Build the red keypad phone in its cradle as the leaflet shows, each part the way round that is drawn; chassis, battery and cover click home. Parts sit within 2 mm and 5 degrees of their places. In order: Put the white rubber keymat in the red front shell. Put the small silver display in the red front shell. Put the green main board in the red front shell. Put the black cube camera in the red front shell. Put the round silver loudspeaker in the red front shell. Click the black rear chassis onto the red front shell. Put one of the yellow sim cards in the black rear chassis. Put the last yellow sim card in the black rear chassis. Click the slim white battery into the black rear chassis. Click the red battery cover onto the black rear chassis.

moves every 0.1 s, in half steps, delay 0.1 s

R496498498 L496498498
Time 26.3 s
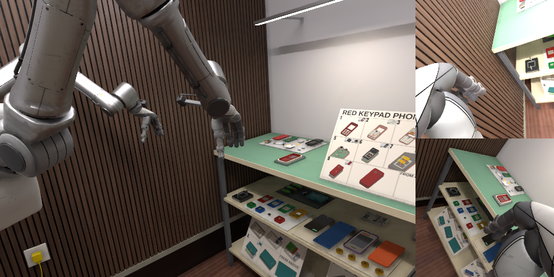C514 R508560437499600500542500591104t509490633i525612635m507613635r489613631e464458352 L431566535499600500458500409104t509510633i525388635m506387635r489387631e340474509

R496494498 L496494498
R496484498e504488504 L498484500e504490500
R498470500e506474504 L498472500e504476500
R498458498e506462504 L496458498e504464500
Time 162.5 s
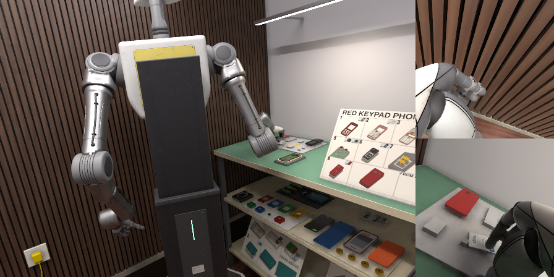C514 R590615621507596526581480554024t515523623i517579624m507547580r490543571e549579507 L392678533557566549581464454104t509510633i525388635m506387635r489387631e401567448

R506498504
R506498504
R504498504
R504500502
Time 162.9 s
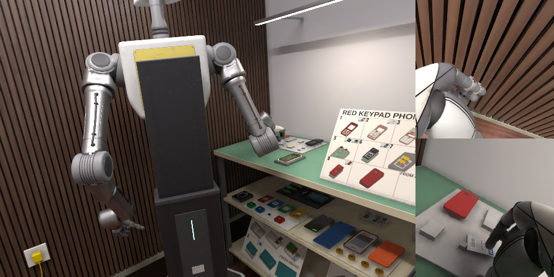C514 R591615622507596526581480554024t515523623i517579624m507547580r490543571e550579508 L392678533557566549581464454104t509510633i525388635m506387635r489387631e401567448

R504500502
R504500502
R504500502
R504500502
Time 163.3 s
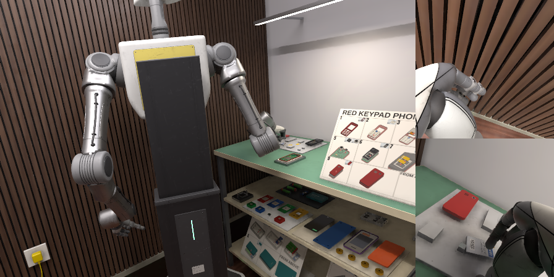C514 R592615622507596526581480554024t515523623i517579624m507547580r490543571e550579509 L392678533557566549581464454104t509510633i525388635m506387635r489387631e401567448

R504500502
hold
hold
hold
R494486498t499497500i499503500
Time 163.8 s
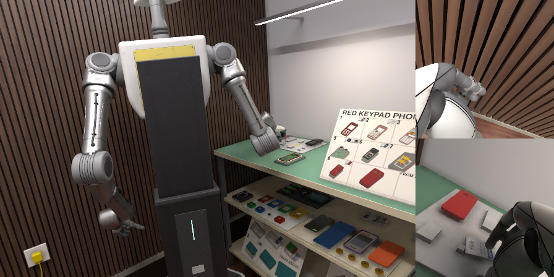C514 R593616623507596526581480554024t515523623i517579624m507547580r490543571e551578510 L392678533557566549581464454104t509510633i525388635m506387635r489387631e401567448

R488474493t500499500i500501500
R481476489t499495501i499504501
R477486486t499493504i500507504e495498486
R481498491t498490507i500510507
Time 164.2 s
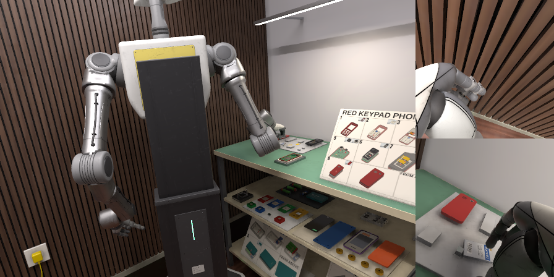C514 R591612621507596526581480554027t515521623i517581624m507547580r490543571e550578508 L392678533557566549581464454104t509510633i525388635m506387635r489387631e401567448

R488508495t497487509i500510509
Rt498491507i500504507
Rt499496504i500504504
Rt500499501
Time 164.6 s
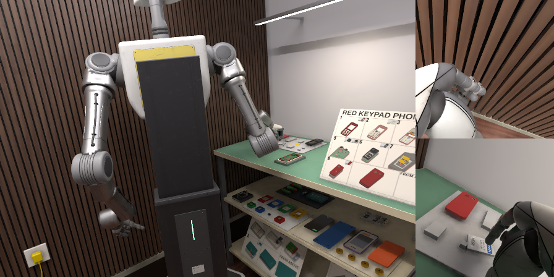C514 R588613620507596526581479554047t512507632i516593634m507547580r490543571e549578507 L392678533557566549581464454104t509510633i525388635m506387635r489387631e401567448

Rt500501500i500502501
R500500500
R502506504
R502512506
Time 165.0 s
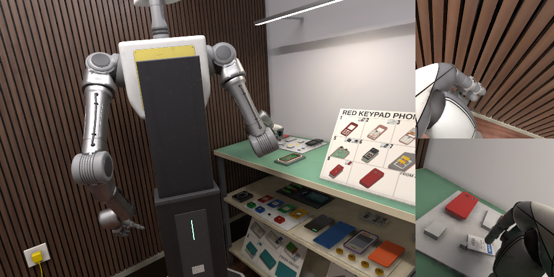C514 R588613620507596526581480554048t512507634i516595635m507547580r490543571e549578507 L392678533557566549581464454104t509510633i525388635m506387635r489387631e401567448

R502510506
R504506506
R504502504
R504502504
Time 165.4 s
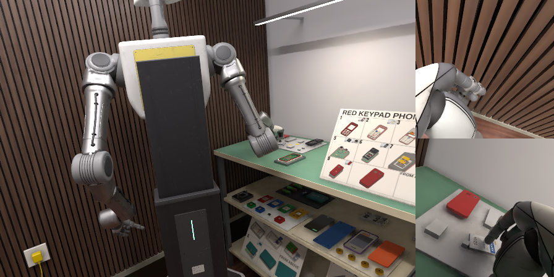C514 R589615621507596526581480554048t511507633i516595636m507547580r490543571e549579508 L392678533557566549581464454104t509510633i525388635m506387635r489387631e401567448

Rt500501501
hold
R500500500
R500498500
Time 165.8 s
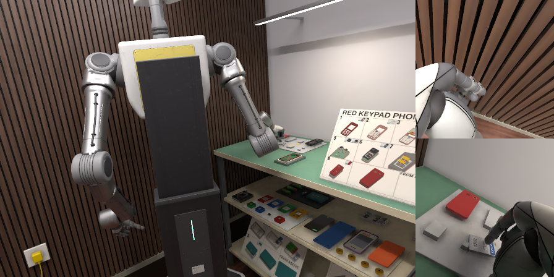C514 R590615622507596526581480554049t511506634i516595636m507547580r490543571e550579509 L392678533557566549581464454104t509510633i525388635m506387635r489387631e401567448

R502496500t500502500
R502494500
R500494502t500500499
R500494502t500499500
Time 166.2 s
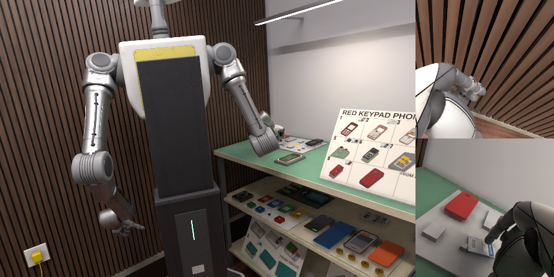C514 R590614622507596526581480554047t512508634i516595636m507547580r490543571e550579508 L392678533557566549581464454104t509510633i525388635m506387635r489387631e401567448

R502494502t500499500
R502494502
hold
hold
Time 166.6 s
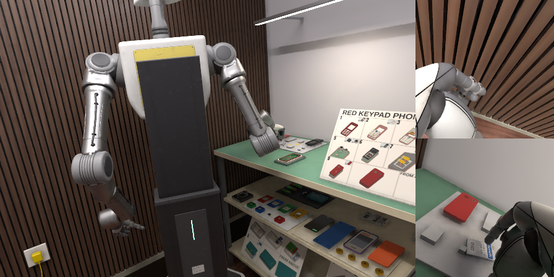C514 R591613622507596526581480554048t511507634i516595636m507547580r490543571e551578509 L392678533557566549581464454104t509510633i525388635m506387635r489387631e401567448

hold
R494498496t500502498i500497498
R489498491t501505495i500494494
R485498487t502508492i500491491
R483498489t502510490i500491490
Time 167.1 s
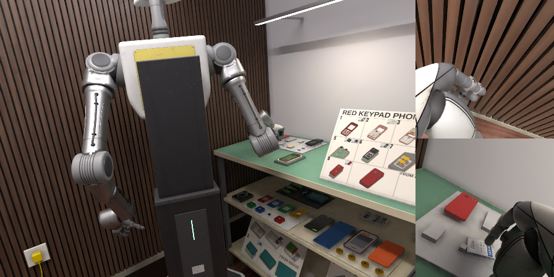C514 R589613621507596526581480554041t512511631i516589632m507547580r490543571e550579508 L392678533557566549581464454104t509510633i525388635m506387635r489387631e401567448

R485498489t502510493i500491494
R487498489t500506500i501495500m500500499r500500499
R491500491t499497502i500501499m499500500r499500500
Rt500498499i500499499m499500500
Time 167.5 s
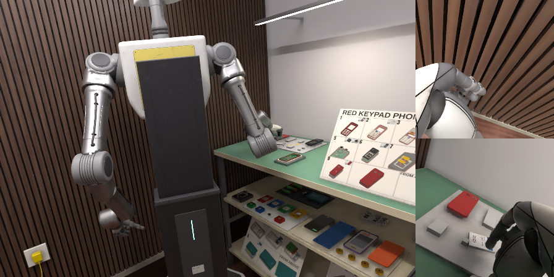C514 R586613619507596526581480554026t515521625i517580625m507547580r490544571e547579506 L392678533557566549581464454104t509510633i525388635m506387635r489387631e401567448

R500504500t500500497i500499498m500500501r500500501
R500510502t501503497m501500500
R500516502t501504499i500499500
R500516500t500508499i501491498m500500498r500500498
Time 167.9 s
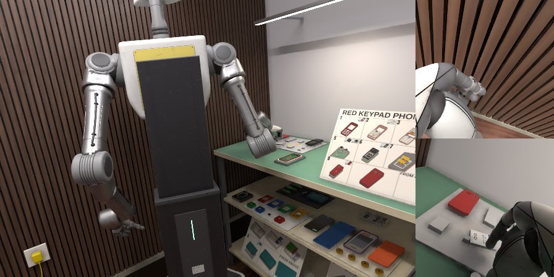C514 R586614619507596526581480554027t515520622i517579623m507547580r489543572e547579505 L392678533557566549581464454104t509510633i525388635m506387635r489387631e401567448

R500516500t500499500i500499500m499500500r500500499
R498514500t500501500m500500501e502498498
Rt500498500m500500501r500500501e504498498
hold
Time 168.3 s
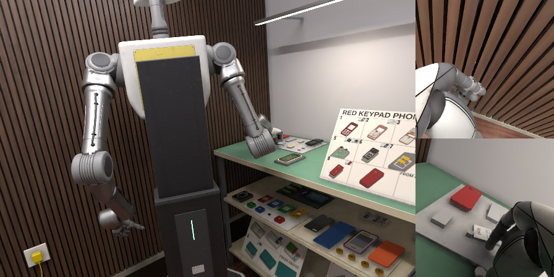C514 R586618619507596526581480554024t515522622i517578623m506547580r489543571e546579505 L392678533557566549581464454104t509510633i525388635m506387635r489387631e401567448

hold
R500502502
R500506502
R502504502
R502500502
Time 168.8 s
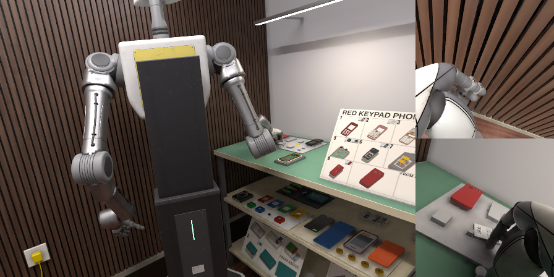C514 R586618619507596526581480554024t515522622i517578623m506547580r489544571e546579505 L392678533557566549581464454104t509510633i525388635m506387635r489387631e401567448

R502498502
hold
R500496500
R502492500
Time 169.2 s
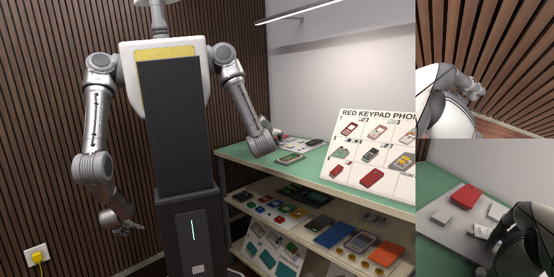C514 R587619619507596526581480554024t515522622i517578623m506547580r489544571e546579506 L392678533557566549581464454104t509510633i525388635m506387635r489387631e401567448

R502488502
R502488504
R504490504
R506492504
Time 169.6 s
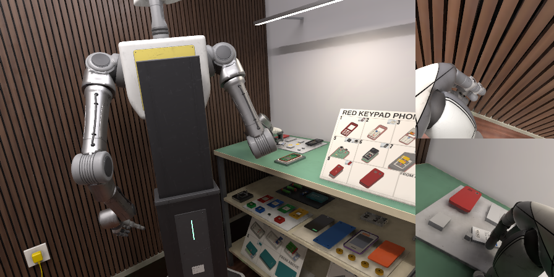C514 R587617620507596526581479554024t515522622i517578623m506547580r489544571e547579506 L392678533557566549581464454104t509510633i525388635m506387635r489387631e401567448

R508494505
R508494505
R508494505
R508494507
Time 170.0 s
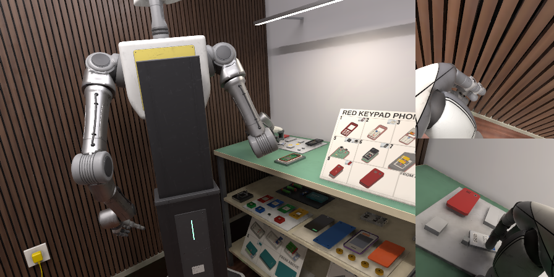C514 R589616620507596526581480554024t515522622i517578623m506547580r489544571e549579507 L392678533557566549581464454104t509510633i525388635m506387635r489387631e401567448

R506498504
R504498504
R500498502
hold
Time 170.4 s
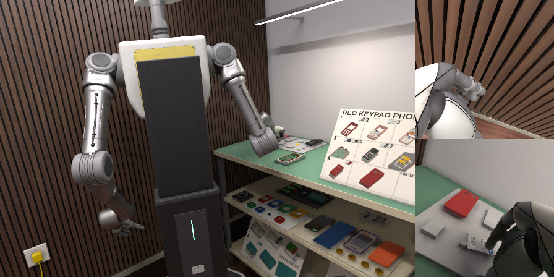C514 R591615621507596526581480554024t515522622i517578623m506547580r489544571e550578508 L392678533557566549581464454104t509510633i525388635m506387635r489387631e401567448

hold
R486500493
R475504484
R473510484
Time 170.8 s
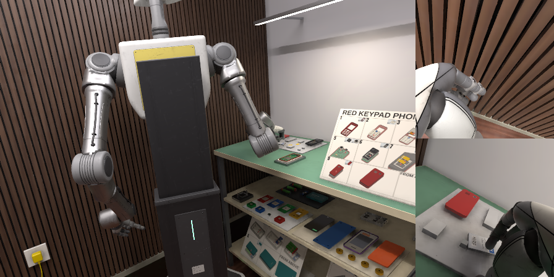C514 R589615620507596526581480554024t515522622i517578623m506547580r489544571e549579508 L392678533557566549581464454104t509510633i525388635m506387635r489387631e401567448

R481514487
R490516493
R498514498
hold
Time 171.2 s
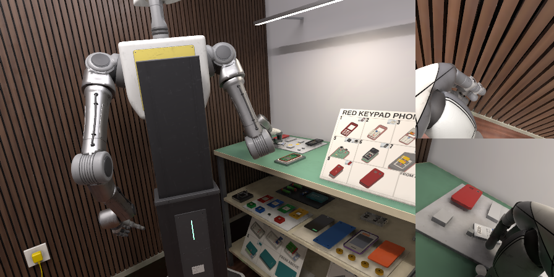C514 R586618618507596526581479554024t515522622i517578623m506547580r489544571e545579505 L392678533557566549581464454104t509510633i525388635m506387635r489387631e401567448

hold
hold
R502500504
R508500507
R510500507
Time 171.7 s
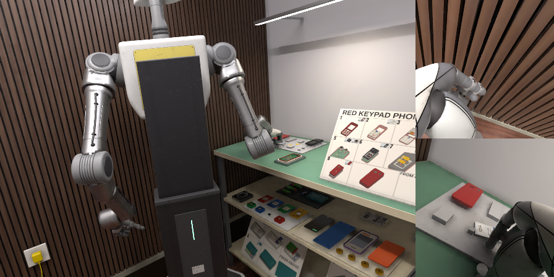C514 R586619619507596526581480554024t515522622i517578623m506547580r489544571e545579505 L392678533557566549581464454104t509510633i525388635m506387635r489387631e401567448

R510500505
hold
R502500502t500501501
R500498502
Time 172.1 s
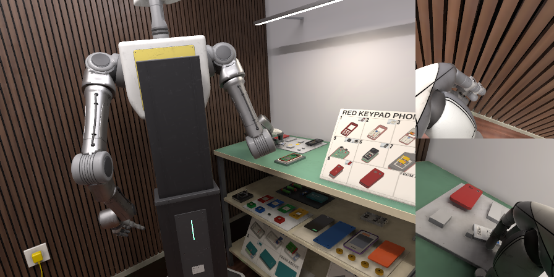C514 R588619620507596526581480554025t515521622i517578623m506547580r489544571e546579506 L392678533557566549581464454104t509510633i525388635m506387635r489387631e401567448

R500494502
R502494502t500502500
R504492502t500502500
R504492504t501503499e514494501
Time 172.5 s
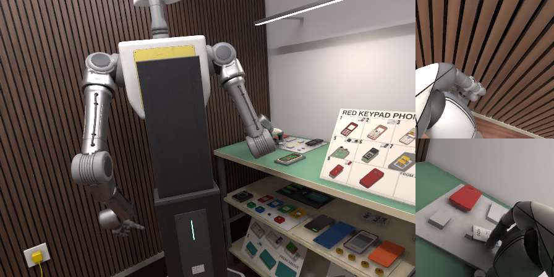C514 R588618620507596526581480554025t515521623i517578623m506547580r489544571e546579507 L392678533557566549581464454104t509510633i525388635m506387635r489387631e401567448

R504492504t501504499e514496503
R506494504t501505499
R506496504t501506499
R506496504t501507499
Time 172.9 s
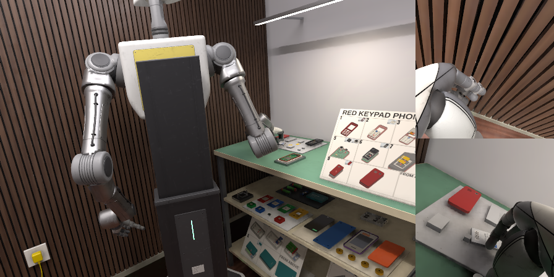C514 R588617620507596526581480554027t514519623i517578623m506547580r489544571e548579507 L392678533557566549581464454104t509510633i525388635m506387635r489387631e401567448

Rt500501500
Rt500498500
hold
R498498500500498500500t500502500i500498500
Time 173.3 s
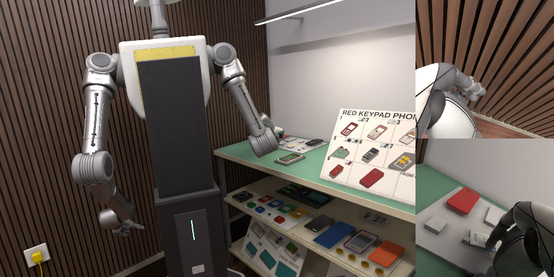C514 R589616621507596526581480554022t515524622i517578623m506547580r489544571e549579507 L392678533557566549581464454104t509510633i525388635m506387635r489387631e401567448

R498488500500494502500t501505500i501495500
R496480498500488502500
R496482496500476502500t501505500i501495500
R498492496498466504500t500504500i500495500
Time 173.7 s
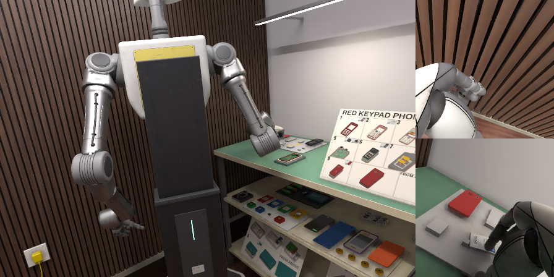C514 R589614621505596526579480558017t516527622i518574623m507547580r489544571e551577506 L392678533557566549581464454104t509510633i525388635m506387635r489387631e401567448

R498496496498462506500i500497499
R498498496498460506500t501510497i502490496m500500498r500500498
R496498496500460506500t500501500i500499500m500501500r500499500
R496498496500460506500t500506498i501494498m500500499r500500499
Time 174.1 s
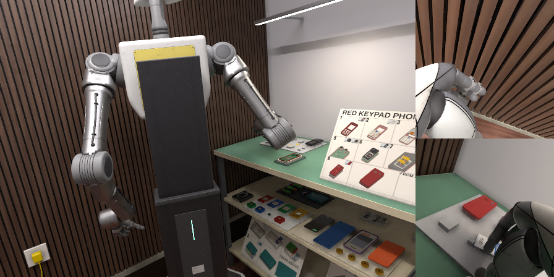C514 R588614620496597524562483576009t517532622i518569622m507547580r489544571e565568500 L392678533557566549581464454104t509510633i525388635m506387635r489387631e401567448

R496500496498460506500t499496502i499503503m500500501r500500501
R498500498496460504500e592412507
R498498498498460504500i499503502
R496500498498460506500t500499500
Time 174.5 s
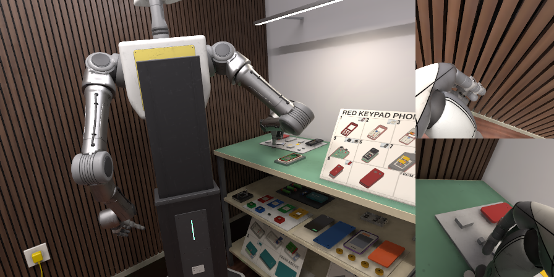C514 R587614619487597520539486591008t517533622i518568624m507547580r489543571e582553499 L392678533557566549581464454104t509510633i525388635m506387635r489387631e401567448

R494502498496460506500
R496502500496460504500
R496500500496460504500
R494500500496460504500
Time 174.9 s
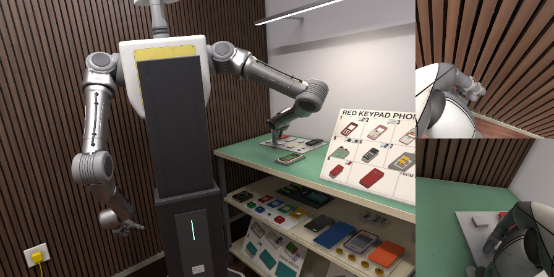C514 R586614618479597513511489599009t517532622i518569624m507547580r489543571e599534506 L392678533557566549581464454104t509510633i525388635m506387635r489387631e401567448

R494502500494460502500
R494502500494460502500
R496502500494460502500
R496502500496460502500
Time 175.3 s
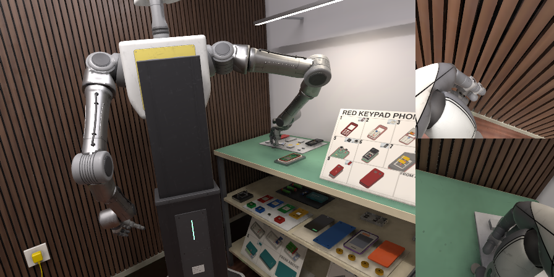C514 R584615618476597503483493598009t517532622i518569624m507547580r489543571e611511526 L392678533557566549581464454104t509510633i525388635m506387635r489387631e401567448

R500500500496462500500
R500500498494462500500
R500504498494466500500
R498506498494472502500
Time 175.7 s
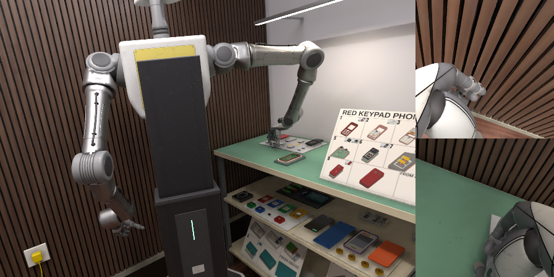C514 R584616617476597494457495590009t517532622i518569624m507547580r489543571e611497551 L392678533557566549581464454104t509510633i525388635m506387635r489387631e401567448

R496506496496482502500
hold
hold
hold
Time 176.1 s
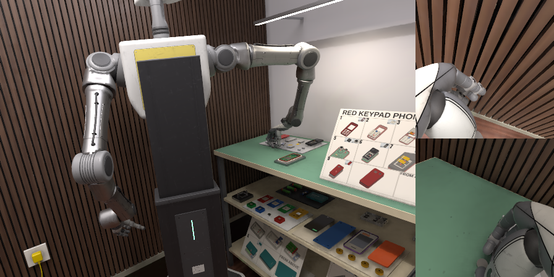C514 R584618616477596488445497583009t517532622i518569624m507547580r489543571e610497557 L392678533557566549581464454104t509510633i525388635m506387635r489387631e401567448

R500500500
R500506500500500498500
R498508500
R498506500
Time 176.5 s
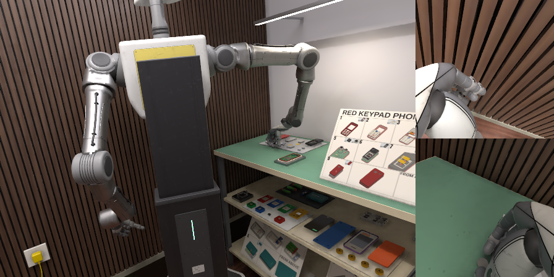C514 R584619617477597488445498583009t517532622i518569624m507547580r489543571e610498557 L392678533557566549581464454104t509510633i525388635m506387635r489387631e401567448

hold
hold
hold
R498502498
R500506500502500500500
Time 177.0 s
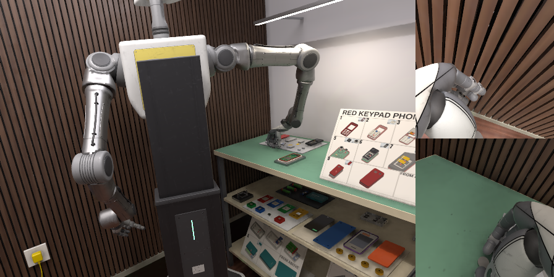C514 R584619617477597488445498583009t517532622i518569624m507547580r489543571e610499557 L392678533557566549581464454104t509510633i525388635m506387635r489387631e401567448

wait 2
Ri500501500
Rt500499501
Rt500501501i500499500
Rt500504500i500495500
hold
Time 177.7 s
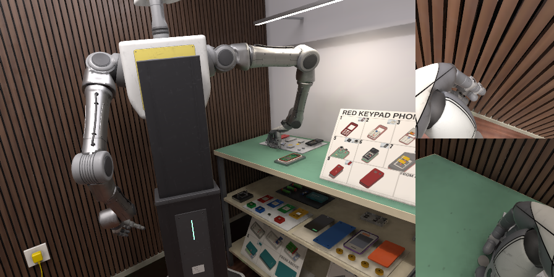C514 R584620617477597489445497583009t517533622i518569624m507547580r489543571e610500557 L392678533557566549581464454104t509510633i525388635m506387635r489387631e401567448

Rt501504500i501495500
Rt501504500i501495500
hold
Rt500501500i500499499
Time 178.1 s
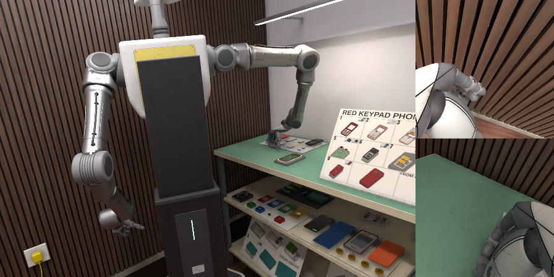C514 R584620617477597489445497583003t517537622i519564624m507547580r489543571e610500557 L392678533557566549581464454104t509510633i525388635m506387635r489387631e401567448

Rt500502499i500498498m500500498r500500497
R496498498m500500497
R496492498t500503499i500497499m500500496r500500497
R496488498m500500497r500501497
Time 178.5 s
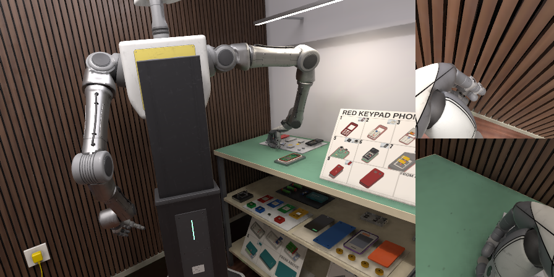C514 R584620617477597489445497583002t517537622i519563623m507547577r489543569e610500557 L392678533557566549581464454104t509510633i525388635m506387635r489387631e401567448

R498488498m500500497
hold
hold
hold
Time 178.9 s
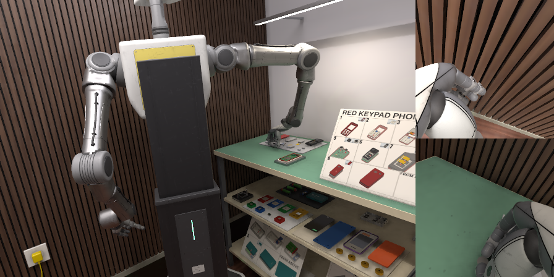C514 R584618616477597489445497583002t517537622i519563623m507547574r489544566e610498557 L392678533557566549581464454104t509510633i525388635m506387635r489387631e401567448

R498492500
R498488500
R500490502
R502494502
R504496502
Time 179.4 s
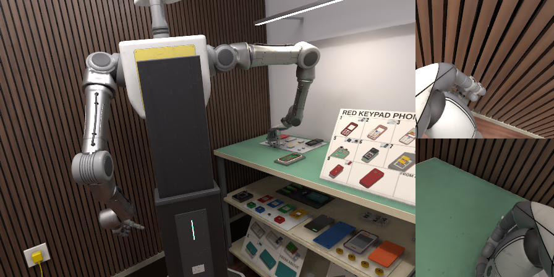C514 R584617617477597489445497583002t517537622i519563623m507547574r489544566e610497557 L392678533557566549581464454104t509510633i525388635m506387635r489387631e401567448

R506498502
R506498504
R504498504
R502498502
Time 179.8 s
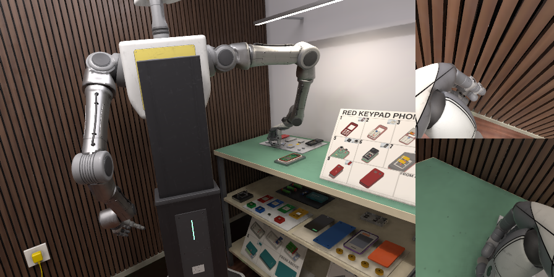C514 R585617617477597489445497583002t517537622i519563623m507547574r489544566e610497557 L392678533557566549581464454104t509510633i525388635m506387635r489387631e401567448

hold
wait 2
R496500498
R496504498
hold
